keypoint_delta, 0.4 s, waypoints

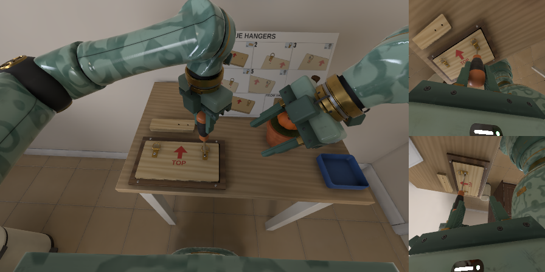R 120 281 205, -59 80 6, 24 25 -94, 56. L 0 323 277, -1 100 1, 69 1 -72, 29. Base. Head 1 54. Camera 516, 0 80 59, 100 0 0

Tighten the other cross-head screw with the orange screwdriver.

R500500500 L501499501488500537515501463 B500500500
